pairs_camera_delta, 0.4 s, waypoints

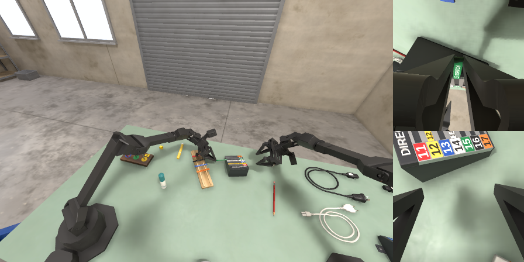R 315 141 776, -56 54 63, 28 -59 76, 66. L 100 151 828, 70 68 22, 1 -31 95, 8. Camera 680, 0 -78 -63

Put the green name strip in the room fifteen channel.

R: position x=+0 y=+0 z=+0 rotation rx=+0.0 ry=+0.0 rz=+0.0 | L: position x=+2 y=-1 z=-2 rotation rx=-0.4 ry=-1.1 rz=+0.5 grip=-5
